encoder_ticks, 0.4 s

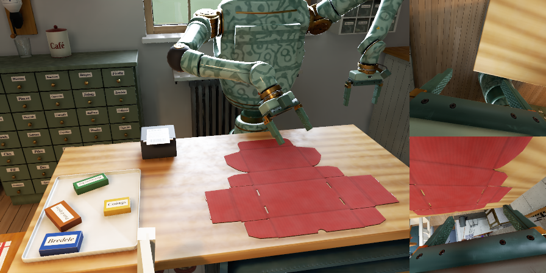R joints 84 31 -87 90 68 -57 -119, 637 -68 140, 59 37 -72, -43 90 10, 110. L joints -31 141 6 129 112 -40 64, 367 317 112, 0 0 -100, 0 -100 0, 110. Torso joints 322. Base. Camera 1484 -468 593, -88 13 -45, 16 99 -2
3001,2400,1062,3076,2816,1403,700,110,1694,3650,2120,3510,3328,1587,2779,110,322,0,0,2048

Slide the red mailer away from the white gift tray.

2966,2407,1140,3019,3060,1113,812,110,1691,3650,2121,3509,3325,1589,2780,110,323,0,0,2048
